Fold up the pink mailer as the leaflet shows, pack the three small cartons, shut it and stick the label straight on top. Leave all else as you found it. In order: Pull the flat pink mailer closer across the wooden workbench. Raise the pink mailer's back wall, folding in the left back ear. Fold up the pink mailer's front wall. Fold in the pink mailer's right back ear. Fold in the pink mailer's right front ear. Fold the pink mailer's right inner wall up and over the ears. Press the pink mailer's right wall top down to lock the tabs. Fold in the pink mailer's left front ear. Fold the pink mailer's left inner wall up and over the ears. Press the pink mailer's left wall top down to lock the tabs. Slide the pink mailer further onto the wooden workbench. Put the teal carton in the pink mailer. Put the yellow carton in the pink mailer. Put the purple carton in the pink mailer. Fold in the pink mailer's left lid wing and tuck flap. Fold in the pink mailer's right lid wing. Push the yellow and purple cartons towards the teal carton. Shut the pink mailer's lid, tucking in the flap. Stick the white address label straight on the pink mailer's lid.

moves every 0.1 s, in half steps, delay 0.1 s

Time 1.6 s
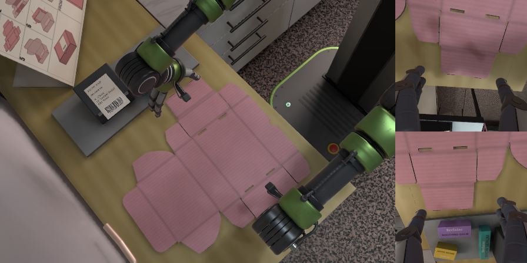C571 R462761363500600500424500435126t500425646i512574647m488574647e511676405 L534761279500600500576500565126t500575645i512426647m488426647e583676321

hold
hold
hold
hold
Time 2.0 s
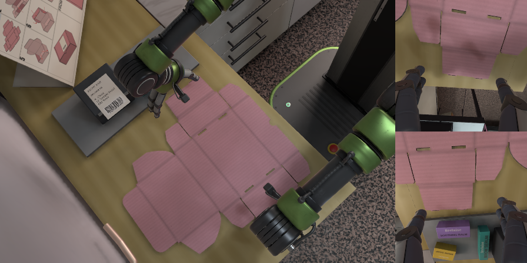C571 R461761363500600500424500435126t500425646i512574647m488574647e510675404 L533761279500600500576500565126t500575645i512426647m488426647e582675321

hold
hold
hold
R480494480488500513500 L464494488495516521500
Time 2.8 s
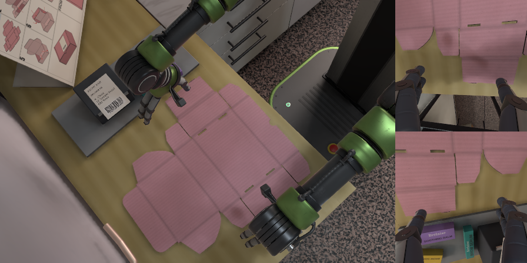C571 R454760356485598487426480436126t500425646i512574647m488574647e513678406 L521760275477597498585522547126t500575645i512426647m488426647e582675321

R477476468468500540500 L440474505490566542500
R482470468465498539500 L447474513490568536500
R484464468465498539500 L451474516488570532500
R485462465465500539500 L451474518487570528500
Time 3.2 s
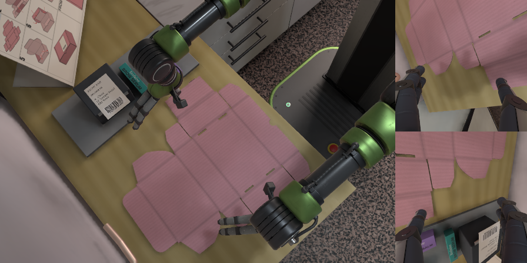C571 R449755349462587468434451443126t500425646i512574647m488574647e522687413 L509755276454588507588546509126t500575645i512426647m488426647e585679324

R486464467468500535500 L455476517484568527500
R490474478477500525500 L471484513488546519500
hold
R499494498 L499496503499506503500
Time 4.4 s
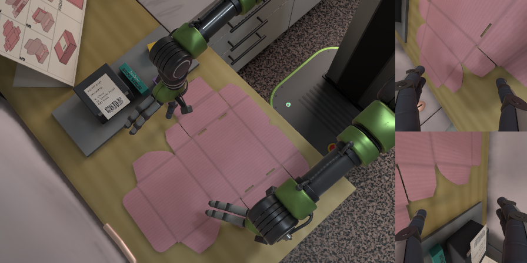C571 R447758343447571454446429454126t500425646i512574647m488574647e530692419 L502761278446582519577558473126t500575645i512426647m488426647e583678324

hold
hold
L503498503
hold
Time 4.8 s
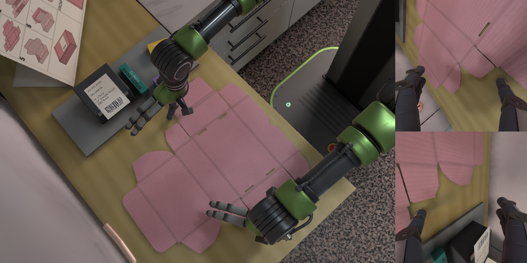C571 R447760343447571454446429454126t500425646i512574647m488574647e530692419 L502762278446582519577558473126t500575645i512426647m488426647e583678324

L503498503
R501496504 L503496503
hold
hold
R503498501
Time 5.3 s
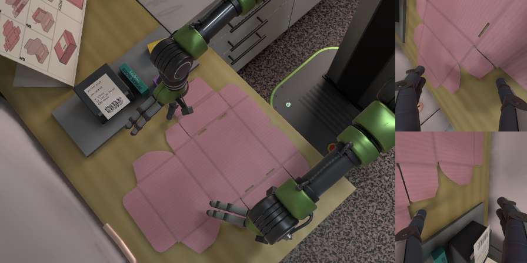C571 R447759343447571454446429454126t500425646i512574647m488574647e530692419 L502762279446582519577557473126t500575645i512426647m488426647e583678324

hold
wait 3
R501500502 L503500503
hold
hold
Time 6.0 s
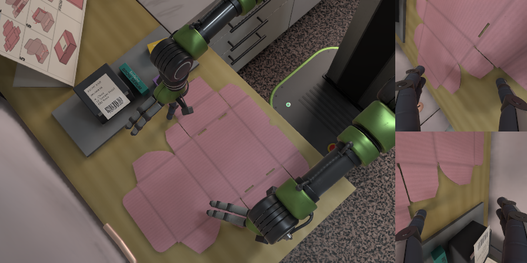C571 R447760343447571454446429454126t500425646i512574647m488574647e530692419 L502762279446582519577558473126t500575645i512426647m488426647e583678324

hold
R503500501
hold
R503500501
R503500501
L501498502
hold
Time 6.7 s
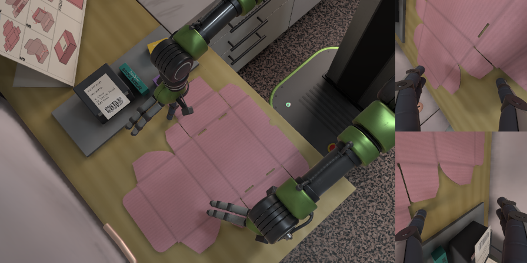C571 R447760343447571454446429454126t500425646i512574647m488574647e530692419 L502762279446582519577557473126t500575645i512426647m488426647e583678324

hold
hold
R509500507 L511500507
R516502513498498501500 L521502511
R524502519 L530502519
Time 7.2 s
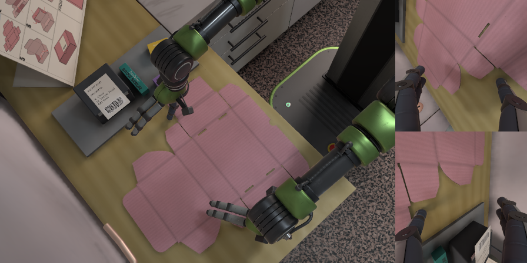C571 R447760343447571454446430454126t500425646i512574647m488574647e530692419 L502762279446582519577558473126t500575645i512426647m488426647e583678324

R530500523t500498499 L536500523
R533500526 L540500528
R536500527t500497499 L541500530
R538500528t500497499 L544500533
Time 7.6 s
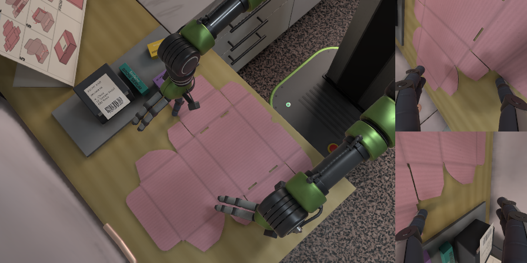C571 R452760347447571453447429454126t500426646i512574647m488574647e535695423 L508762282446582519577557473126t500574646i512426647m488426647e590685329

R543502531t500497499 L549500535
R547502534 L553500540t500501499
R552502536t500496498 L559500544t500502499
R555502539 L563500549
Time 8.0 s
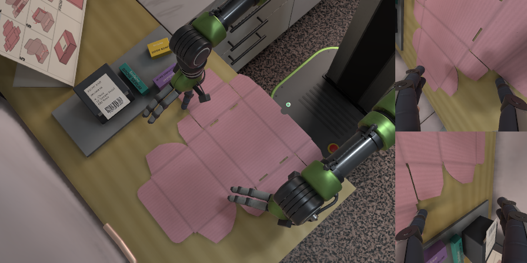C571 R458760352447571453447429454126t500427646i512574647m488574647e541698429 L516763288446582519577557473126t500574646i512426647m488426647e599692336

R560502542 L566500550
R564502545 L571500554500500500500
R564502545t500496498 L570500555
R547502534 L551500541
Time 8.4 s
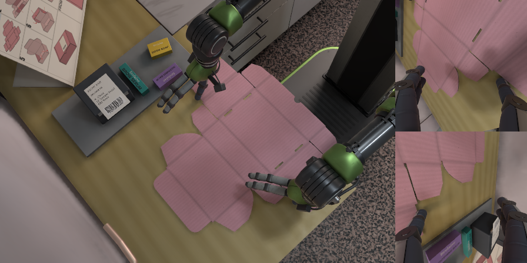C571 R468760359447571453447429454126t500426646i512574647m488574647e550701437 L527762297446582519578557473126t500575645i512426647m488426647e611698346

Rt500495498
hold
Lt500500501
hold
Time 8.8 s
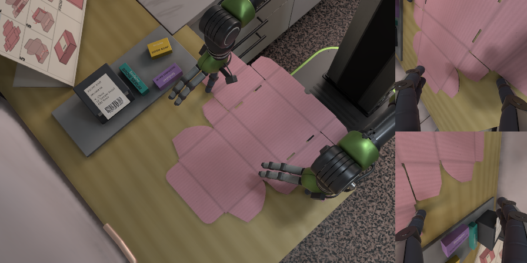C571 R474760363447570453447429454126t500424645i512574647m488574647e555702442 L534762302446582518578557473126t500576645i512426647m488426647e617700351

R502498499 L499498498t500499500
R501478497t500497499 L491490486t500499500
R502458495501498502500t500498499 L482480475
R508458488502492506500t500501500 L481480473
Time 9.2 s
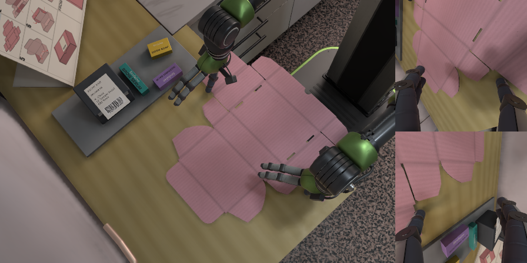C571 R474759363447571453447429453126t500422644i512574647m488574647e555702442 L533762301446582519578557473126t500575646i512426647m488426647e616700350

R518476485503484509500t500503501 L489486481501500502500
R530490478507472512500t500503501 L494492489502500506500
R541496472507464514500 L498494494501500508500
R553498463511454519500 L500492496502502512500
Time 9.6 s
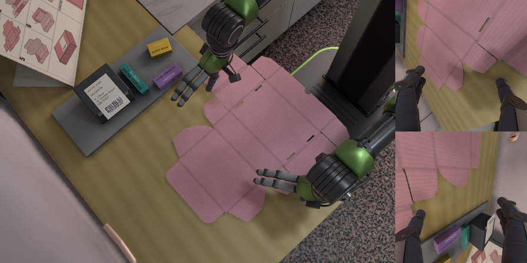C571 R476754360448570451452429449126t500423645i512574647m488574647e556702442 L531760297446582519577558473126t500575646i512426647m488426647e613699347

R564500459515446522500 L505492496503502514500
R576502457516434526500 L507492495506504515500
R585504458519424529500 L509492495507504519500
R594510461521414535500 L509492497508504521500
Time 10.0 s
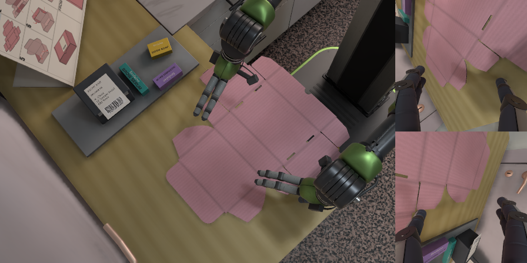C571 R487754352457568440484429431126t500425645i512574647m488574647e558702444 L531758296439576522572564474126t500575646i512426647m488426647e615699347

R600512465522408537500 L511490496506504523500
R605516472524402540500 L513490495507506525500
R606520480525398540500 L515490494508506527500
R600524488526396542500 L515490494510506526500
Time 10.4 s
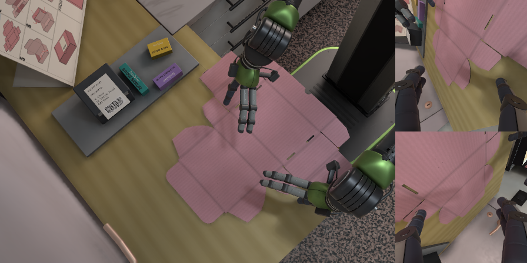C571 R505756345478570432539442428126t500425645i512574647m488574647e561702449 L532757295430566527561575475126t500575646i512426647m488426647e618700348

R594526495525398540500 L516492496510506528500
R585524498523404538500 L515492494510506528500
R577524499522410537500 L518494496510506528500
R566520499521418533500 L517494494509506529500
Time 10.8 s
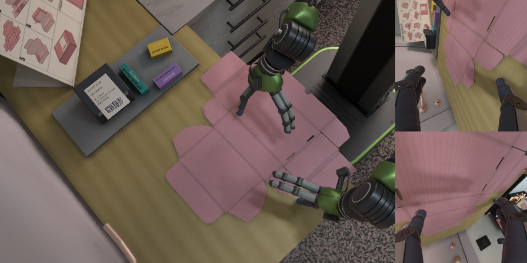C571 R523761343502578438587468462126t500425645i512574647m488574647e562702454 L534755294421552534547586478126t500575646i512426647m488426647e621700348

R559518497517426530500 L519496495508506527500
R549514495516436526500 L517496494508506527500
R546512491512446521500 L518496496509506524500
R541508485511456517500 L515496494509506524500
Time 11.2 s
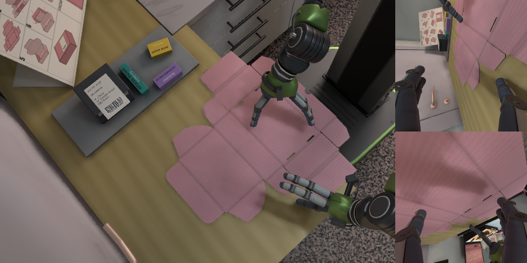C571 R534765343512586451599489505126t500425645i512574647m488574647e562702455 L537754293415536539531593481126t500575646i512426647m488426647e622700347

R538506482509466512500 L513498495508506522500
R534502477505476509500 L511500494507506519500
R530504476502486506500 L509500497506504517500
R528518477500494504500 L507500495506504515500
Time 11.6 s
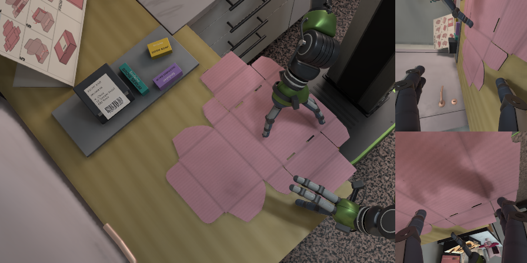C571 R541766340515590460596497527126t500425645i512574647m488574647e561702452 L539753292413521544516598486126t500575646i512426647m488426647e622699344

R523532481494498507500 L506500498505504513500
R519536493482500520500 L500502500503504509500
R515526505468500535500 L496504506503504507500
R513512512463500539500 L491504510503504507500
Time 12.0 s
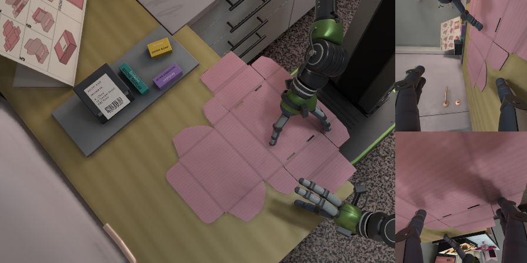C571 R545770336512590459595501530126t500425645i512574647m488574647e561702449 L540754291412513547508599489126t500575646i512426647m488426647e622699340

R511502513466498536500 L487504516505506507500
R507500508477498524500 L481502522505506509500
L474502527505506509500
L463502539508508510500
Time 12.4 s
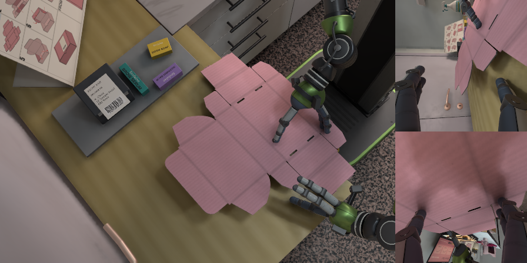C571 R546772337492580441592529527126t500425645i512574647m488574647e560702455 L538754293414507550503600491126t500575646i512426647m488426647e620698338

L452500550508508510500
L443500564508508510500
R499498503501500497500 L440500567508508510500
R498498501510500488500i500498501 L457500552
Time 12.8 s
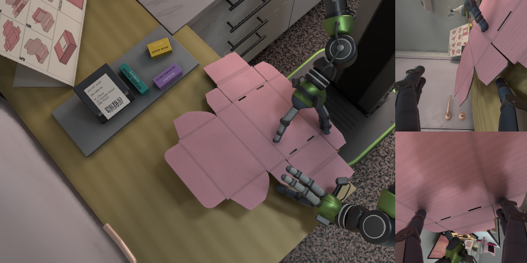C571 R546772337491579439591531527126t500425645i512575646m488574647e560702456 L530755301416499554496600496126t500575646i512426647m488426647e617697337

R495498498521500475500 L477498525503504503500
R491494493529500464500
R490494491531500457500
R490492491531498452500
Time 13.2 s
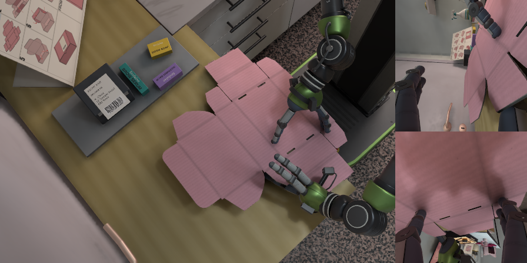C571 R546772337502585448594516529126t500425645i512575646m488574647e560702453 L524755307418495557493600499126t500575646i512426647m488426647e614696337

R492494495529498453500
R495496498520498467500i500500499 L501498504
R500502500510498481500
R503506503t500501501i500501500 Lt500494502
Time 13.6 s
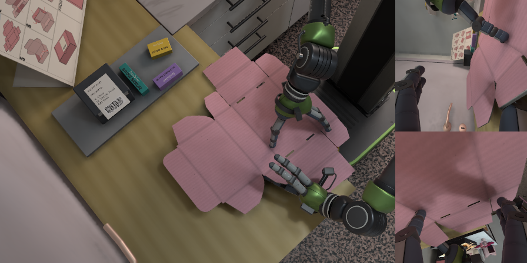C571 R544770335525589462595486530126t500424645i512573647m488574647e560702445 L524755307418495557493600499126t500579644i512426647m488426647e614696337

Ri500501500 L501496504500500500500
Lt500493503
Lt500492503
Rt500502501 L499494503504500499500t500491504
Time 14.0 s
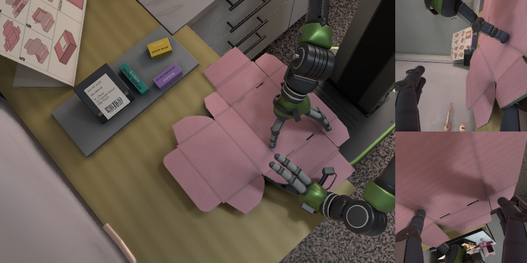C571 R544770335526589463594485530126t500424645i512574647m488574647e560702445 L524755307418495556493600498126t500579643i512426647m488426647e614697338

R501514504 L491482503515502490500t500490504
R501518504t500503501 L482464504529502481500
R503520503 L485450506535508479500t500490504
Rt500505502 L496446508534512481500t500490504
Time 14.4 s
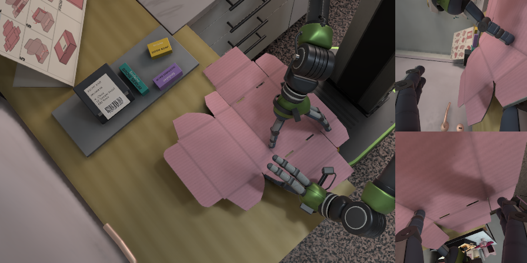C571 R544770335526589463594485530126t500422644i512574647m488574647e560702445 L523753307417495556498600505126t500578644i512426647m488426647e613696337

Rt500507503 L507450512530516484500t500489505
R506514504t500509504 L514458516526520484500
Rt500511505 L515470522516522481500t500487505
Rt500512505 L514484527505522479500t500488505
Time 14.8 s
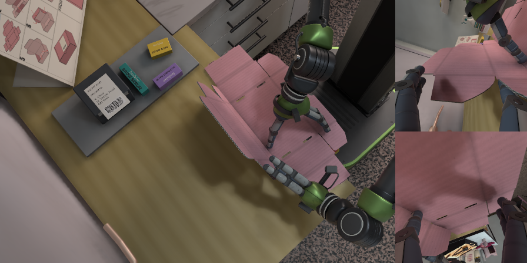C571 R544771335524589463595486529126t500419643i512574647m488574647e560702445 L524745308422494562510597522126t500577644i512426647m488426647e611695334

R506514504t500512505 L512498526484518480500
Rt500512505 L512510521468514482500t500497501
L515516512461512480500t500499500
Rt500511504 L520520503465508475500t500504499
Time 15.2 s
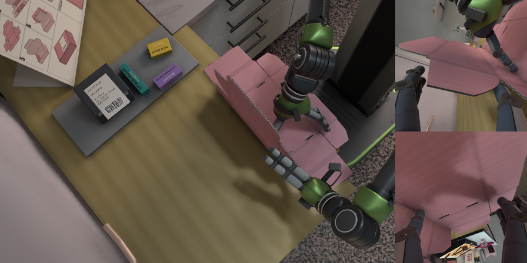C571 R544770335524589462595487530126t500423645i512574647m488574647e560702445 L526744312429507570523596513122t500565649i512426647m488426647e611695336

L528522496473502467500t500508497
L534522494482496464500t500510496
L535524502498490460500t500512495
Rt500506502 L531524514513486459500t500511496
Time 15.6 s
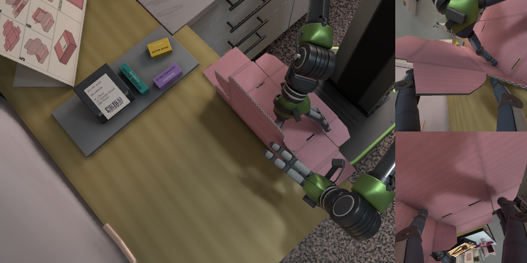C571 R544770335524589462594487530126t500428646i512574647m488574647e560702445 L530748312434532568539592495123t500567649i512426647m488426647e613697340

Rt500505502 L522522524523486464500t500509496
Rt500505502 L513524529528490472500t500507497
Rt500504502 L498520535536492487500
L487520539539494501500i500501501
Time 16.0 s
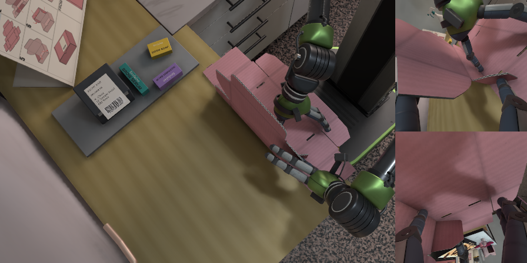C571 R544770335524589462594487530126t500427646i512574647m488574647e560702445 L534752314436539566557582506126t500576645i512425646m488426647e613697341

Rt500504502 L479522536535496515500t500501500
Rt500504502 L477524530529498519500t500499501i500502501
Rt500503501 L482526520517500517500
L489526511508500510500t500498501
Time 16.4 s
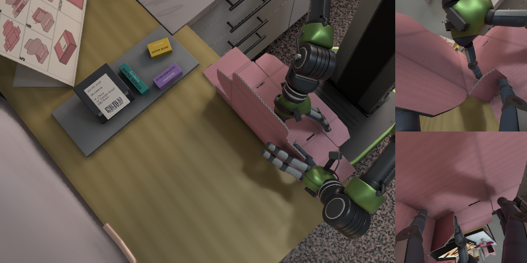C571 R544770335524589462594487530126t500427647i512574647m488574647e560702445 L531756321434521572554580527126t500579644i512425647m488426647e609695336

L493524505t500498501
Rt500502501 L497522503t500498500i500501500
L497518503
Lt500504498
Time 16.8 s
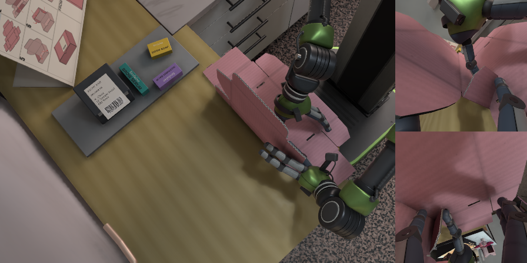C571 R544770335524589462594487530126t500426646i512574647m488574647e560702445 L530759322434515573551580530126t500572647i512427647m488426647e606693332

Lt500507497
Lt500509497
Rt500503501 Lt500510496i500499500
R503514507 Lt500512495
R511496517505502490500 L496514501t500513495
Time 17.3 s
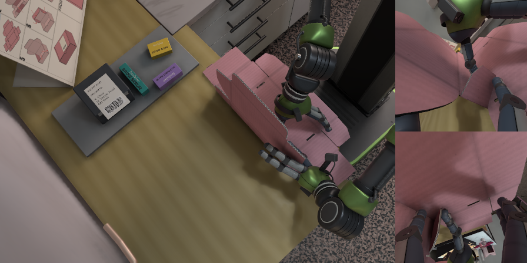C571 R545770335525589462594487530126t500425646i512574647m488574647e560702445 L530759322434516573552580530125t500569648i512427647m488426647e605692332

R524478530504506488500 L496520501t500514494
R542470540497518482500 Lt500515493
R556470541491530476500t500501500 Lt500518492
R567474543486544467500t500498499 L498514505t500521491i500501500
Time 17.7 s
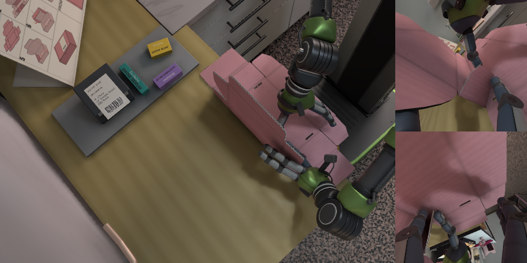C571 R547768338527589463594483528126t500427646i512574647m488574647e561702449 L530760322434515574553579531123t500566649i512426647m488426647e604692331

R573474541483556459500 Lt500523490
R573472541478566453500 Lt500524488
R569468543473574446500 L498516505t500525487
R559468544469578441500t500499500 Lt500527486
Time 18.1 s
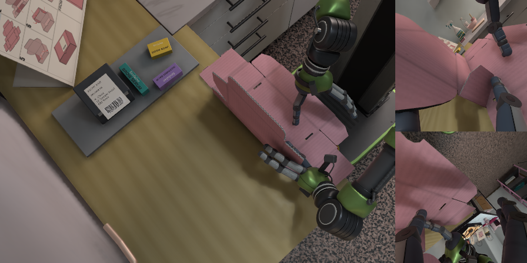C571 R561762346531576443592462499126t500426646i512574647m488574647e561701462 L530760322434515574553579531123t500567649i512427647m488426647e604691330

R549468546469580439500 Lt500528485
R536472546468576442500 Lt500529485
R528478545468570444500 Lt500530484
R516488543466558449500 Lt500531483
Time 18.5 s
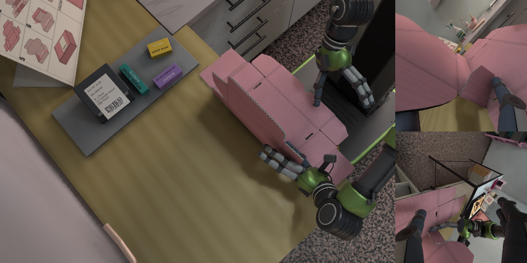C571 R571756353520553418565430470126t500425646i512574647m488574647e555697477 L529760322434514574552579532124t500568648i512426647m488426647e604691330

R508500538464548454500 Lt500531482
R502524527460536462500 Lt500532481i500499500
R499546515461526470500 Lt500533480
R492548496474514482500 Lt500533480
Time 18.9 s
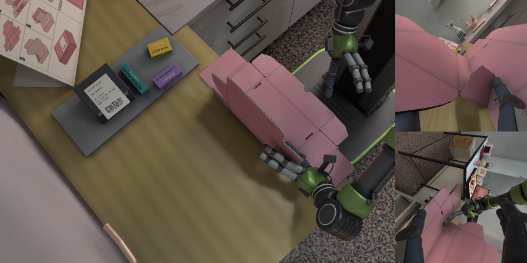C571 R573755360503530405531409473126t500425646i512574647m488574647e546694483 L529760322434514574552579532126t500569648i512426647m488426647e604691330

R482538481 Lt500534480
R479518472497502497500
R479500473 Lt500534479
R484476480
